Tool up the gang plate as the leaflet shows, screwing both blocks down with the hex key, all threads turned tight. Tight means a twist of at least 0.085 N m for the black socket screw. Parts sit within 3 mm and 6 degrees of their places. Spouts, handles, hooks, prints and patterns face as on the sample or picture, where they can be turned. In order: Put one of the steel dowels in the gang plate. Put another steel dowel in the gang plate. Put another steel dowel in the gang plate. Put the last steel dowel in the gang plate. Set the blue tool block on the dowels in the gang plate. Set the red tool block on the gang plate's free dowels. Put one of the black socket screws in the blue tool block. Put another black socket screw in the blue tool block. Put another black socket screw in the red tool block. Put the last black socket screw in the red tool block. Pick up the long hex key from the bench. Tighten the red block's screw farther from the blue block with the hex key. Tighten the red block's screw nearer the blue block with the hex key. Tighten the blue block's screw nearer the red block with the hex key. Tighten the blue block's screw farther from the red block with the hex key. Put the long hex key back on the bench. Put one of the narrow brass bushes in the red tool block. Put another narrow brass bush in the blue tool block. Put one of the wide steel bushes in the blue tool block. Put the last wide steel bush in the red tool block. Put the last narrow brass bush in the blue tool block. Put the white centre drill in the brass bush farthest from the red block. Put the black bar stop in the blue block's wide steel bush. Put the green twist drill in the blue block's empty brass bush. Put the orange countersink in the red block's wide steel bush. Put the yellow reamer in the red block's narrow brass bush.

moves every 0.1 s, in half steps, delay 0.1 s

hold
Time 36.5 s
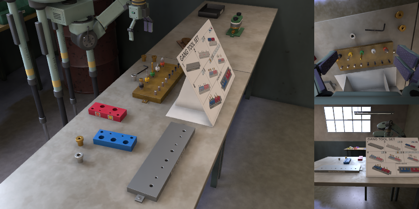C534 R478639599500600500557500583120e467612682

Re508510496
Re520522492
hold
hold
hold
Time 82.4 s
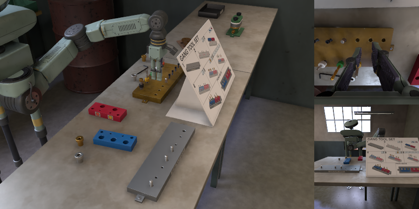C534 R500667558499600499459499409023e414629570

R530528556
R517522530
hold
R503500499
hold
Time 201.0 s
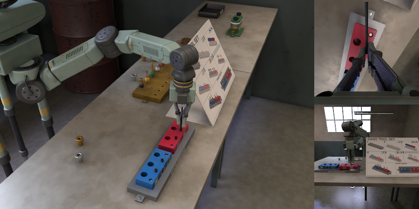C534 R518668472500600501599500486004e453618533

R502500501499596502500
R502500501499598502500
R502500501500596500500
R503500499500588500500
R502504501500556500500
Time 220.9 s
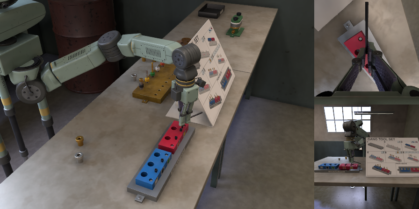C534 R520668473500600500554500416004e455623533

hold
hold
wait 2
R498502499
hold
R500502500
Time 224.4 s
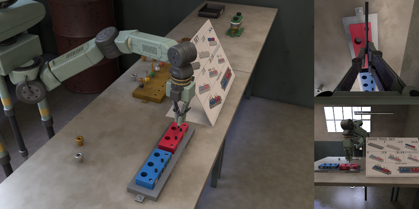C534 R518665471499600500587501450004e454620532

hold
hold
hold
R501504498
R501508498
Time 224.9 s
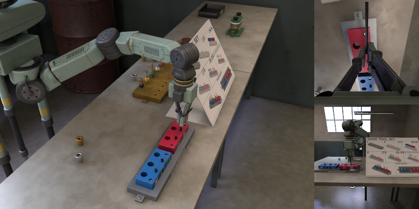C534 R519667472500600500586500450004e454620533

R500510500
R500508500
R500508500
hold
hold
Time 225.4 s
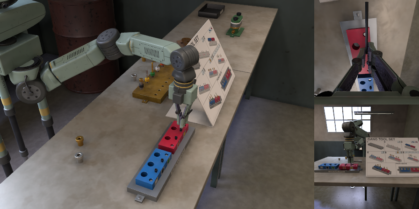C534 R519668472500600500586500450004e454621533

R501504498500544500500
R503502499500590500500
R503502497498610499500
R501504496498614499500
R501504496498614499500
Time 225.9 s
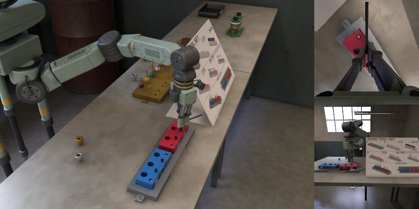C534 R519668471500600500542500409004e455623533

R500504496500614500500
R500504496500614500500
R500504496500614500500
R497504497500614500500
R497504497498612499500
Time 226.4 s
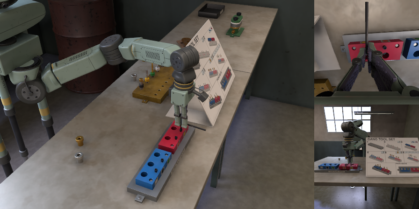C534 R519668471500600500444500417004e456627533

R496504499499616502500
R496504499499614502500
R496504499499612502500
R496504500500614500500
R496504500500612500500
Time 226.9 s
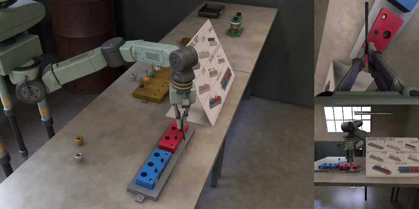C534 R518668470501600500401501516004e457630534

R497504501499612502500
R497504501501612503500
R497504503500614500500
R497504503500612500500
R499504504500614500500e499494504
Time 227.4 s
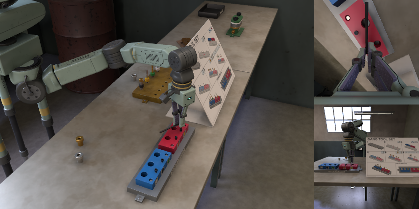C534 R517668471501600499462501592004e458632535

R499502504502614501500
R501498503502606501500
R501492503500564500500
R500486500500512500500
R500486500500452500500
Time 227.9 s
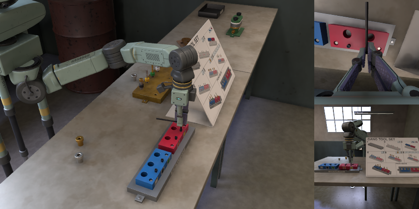C534 R517668471500600499529501596004e458632534

R499496497500406500500
R501502496500382500500
R501500496500380500500
R501500496500382500500
R501500498500382500500
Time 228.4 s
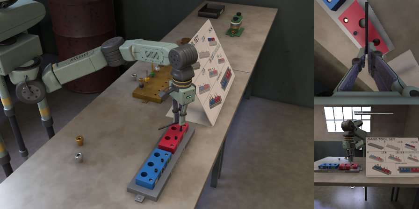C534 R518667471500600500444500583004e457629534

R503500499499378502500
R503500499499380502500
R503500499500380500500
R502500501500378500500
R504500501500380500500
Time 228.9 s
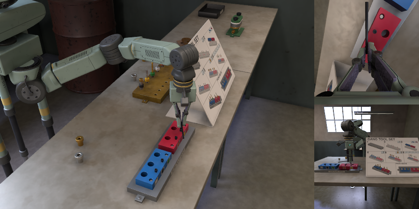C534 R518667470500600500401500488004e456626533

R504500501500382500500
R504500501500382500500
R501498503500382500500
R500500504500378500500
R500500504500378500500
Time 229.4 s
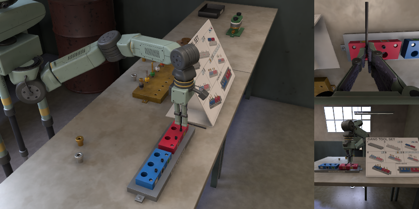C534 R519667471500600500465500406004e455623532

R501500503500380500500
R499500502500382500500
R499498504500380500500
R499500504499382502500e499498504
R497500501499380502500e504512506
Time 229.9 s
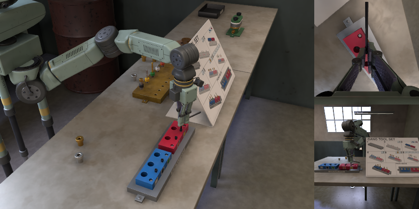C534 R519667472500600500567500426004e453618532

R497502501500378500500e504510506
R497502501500378500500
R496504500500386500500
R498510499500426500500
R500512500
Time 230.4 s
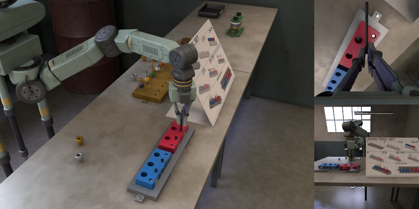C534 R518667472500600500598500520004e453618533

R500508500500496500500
R500504500
hold
hold
R502504501499550502500
R504504500500598500500
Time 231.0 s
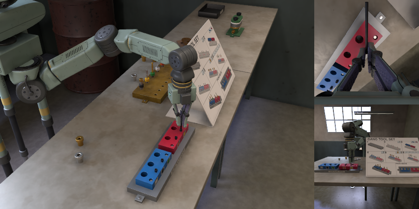C534 R518668472500600500597500525004e453618534

R504504500500620500500
R503504499500622500500
R503504497500624500500
R503504497500624500500
R501504496500626500500
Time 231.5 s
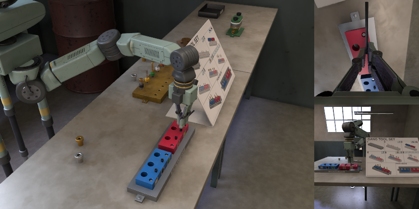C534 R519668472500600500575500433004e455622534

R501504496498624499500
R501504496498622499500
R500504496500622500500
R500504496500624500500
R499504497500622500500
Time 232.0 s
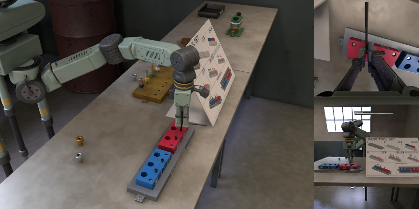C534 R519669471500600500463500407004e457627533

R497504497498622499500
R496504499500622500500
R496504499500624500500
R496504499499622502500
R497504501499624502500
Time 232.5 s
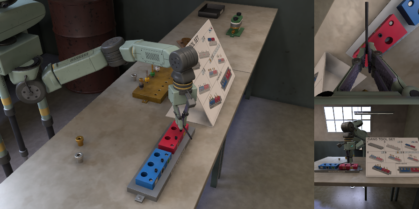C534 R518669470501600500402501480004e457629534

R497504501500622500500
R497504501500622500500
R497504501500622500500
R497504503500622500500
R499504504500624500500e495494507
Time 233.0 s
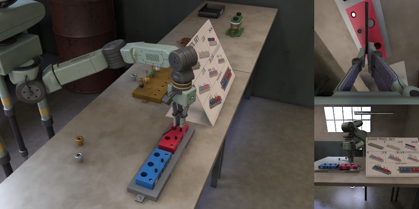C534 R518669471500600499438500578004e458632534

R499502504500622500500
R501500503502612501500
R501492503502572501500
R500486500500516500500
R498486499501452498500
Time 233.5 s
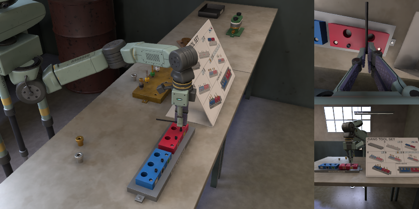C534 R518668471499600500529500596004e458631534

R499496497500404500500
R501502496500384500500
R501502496500382500500
R501500498500380500500
R503500499500378500500
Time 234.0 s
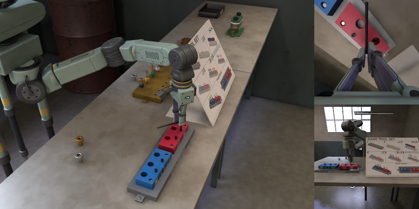C534 R518667471500600500454500589004e457629534

R503500499500380500500
R503500497500382500500
R503498499498382499500
R504498501498380499500
R504500501500378500500
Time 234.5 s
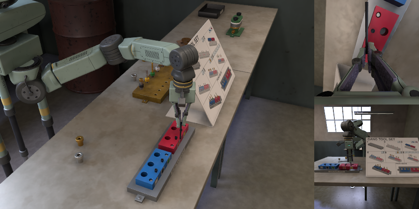C534 R518667470500600500400500500004e456626533

R502500501499380502500
R502500501500380500500
R503500503500382500500
R503500503500380500500
R500500504499378502500
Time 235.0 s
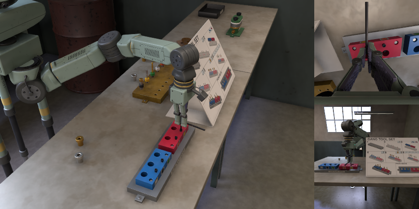C534 R519667471500600500454500411004e455623532

R499500504500382500500e497492503
R499500504500382500500
R499500502500380500500
R499500502500380500500
R497500501500380500500e499500502
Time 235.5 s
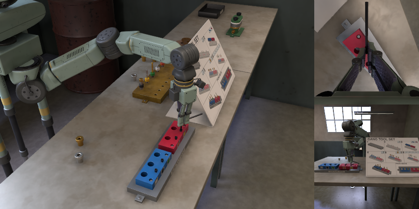C534 R519667472500600500559500419004e453619533

R497500501500380500500e502510505
R497502501499380502500
R496504500499388502500
R497508501500426500500
R500512500
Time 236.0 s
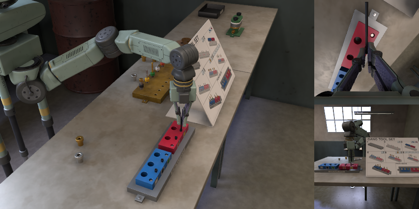C534 R518667472500600499599500512004e453618533

R500510500
R500504500500500500500
R500504500
hold
R500504500500508500500
R502504501500550500500
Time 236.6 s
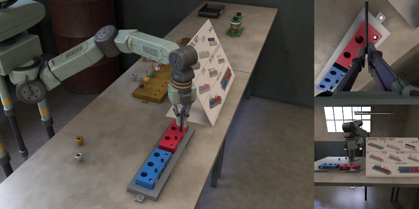C534 R518669472500600499597500525004e453618534

R504504500500594500500
R504504500500616500500
R505504498500624500500
R503504497500626500500
R503504497500624500500
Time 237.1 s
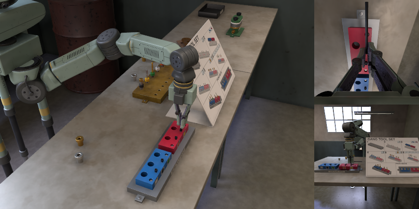C534 R519669472500600500587500450004e454622534

R501504496498624499500
R501504496498622499500
R501504496498624499500
R500504496500622500500
R500504496500622500500
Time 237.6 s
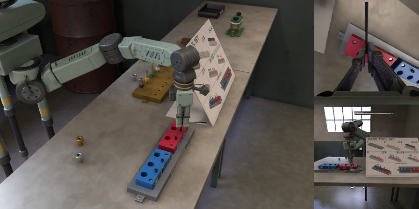C534 R519669471500600500495500400004e456626533

R499504497500622500500
R499504497498622499500
R496504499498624499500
R496504499500622500500
R496504499500624500500
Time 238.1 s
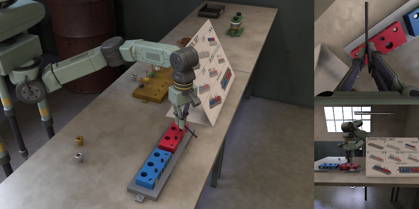C534 R518669470500600500405500469004e457630534

R497504501500622500500
R497504501500624500500
R497504501500622500500
R497504501500622500500
R499504502500622500500
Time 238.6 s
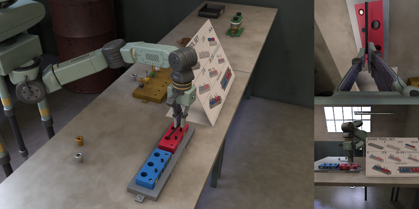C534 R518669470500600499422501563004e458632534

R499504504500624500500e499494504
R500502504500624500500
R501500503500614500500
R501492503502568501500
R500486500501514498500
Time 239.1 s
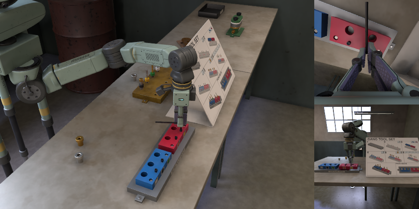C534 R517669471500600499519501598004e458632535

R499488497501450498500
R499496497500404500500
R501502496499386502500
R501500496500382500500
R501500498500380500500
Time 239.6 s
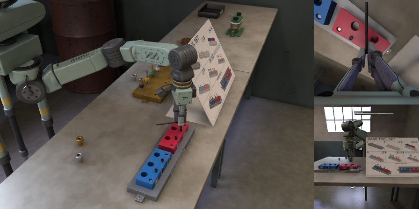C534 R518667471500600500473500596004e457630534

R501500498500380500500
R503500499499380502500
R503500499500380500500
R504500500500380500500
R504498500500382500500
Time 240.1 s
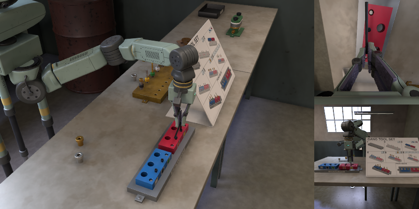C534 R518667470500600500402500520004e456627533

R504500501500380500500
R502500501500382500500
R501500503500378500500
R501498503500382500500
R503500503500380500500
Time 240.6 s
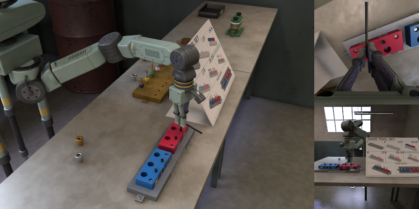C534 R519667470500600500437500422004e455624532

R501500503500382500500
R500500504500380500500
R499500504500380500500
R499500504500380500500
R497500501500380500500e499498502
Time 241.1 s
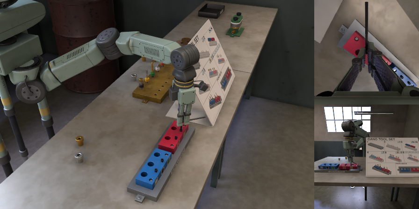C534 R519667471500600500540500408004e454620532

R497500501500380500500e502508507
R497500501500380500500e502508507
R497502501499378502500
R497506501499388502500
R498510499500428500500
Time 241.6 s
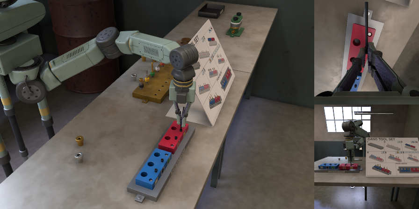C534 R518668472499600500600501504004e453619533

R498512499
R500510500500496500500
hold
hold
R502504501500550500500
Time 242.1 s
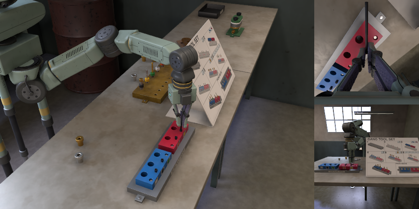C534 R518669472500600500597500525004e453618534

R504504500500600500500
R504504500500618500500
R503504499500620500500
R503504497498624499500
R503504497498626499500
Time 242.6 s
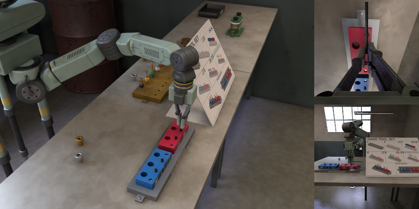C534 R519669472500600500581500441004e455623534

R501504496500622500500
R501504496500624500500
R501504496500622500500
R500504496498622499500
R499504497498624499500
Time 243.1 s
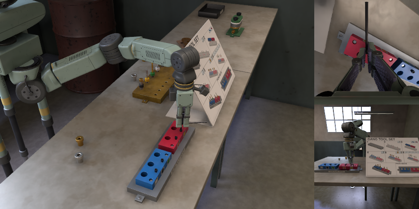C534 R519669471500600500484500401004e456627533

R499504497500624500500
R499504497500622500500
R497504497500624500500
R496504499500624500500
R498504499500622500500
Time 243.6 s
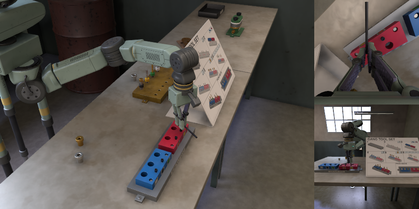C534 R519669470500600500408500460004e457629533

R497504501499624502500
R497504501499622502500
R497504501500622500500
R497504501500622500500
R499504504500626500500
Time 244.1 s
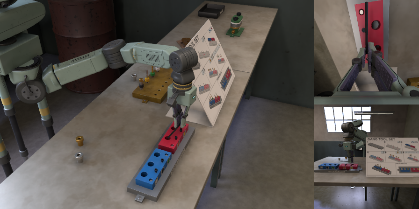C534 R518669470500600500422500562004e458632534

R499504504500624500500e499494504
R500504504500622500500
R501500503500614500500
R501494503500570500500
R500486500500514500500
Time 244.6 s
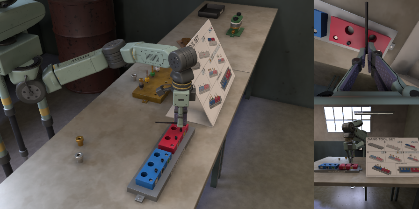C534 R517669471500600499519501598004e458632535

R501486498501452498500
R499496497500406500500
R499502497500384500500
R501502498500382500500
R501500496500382500500
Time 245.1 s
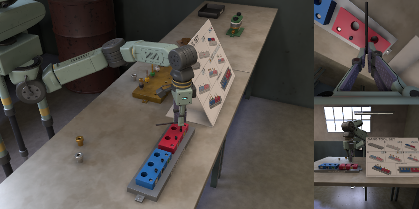C534 R517668471500600500473500596004e457630534

R503500497499382502500
R503498497499382502500
R503500499500380500500
R502500501500382500500
R502500501500380500500
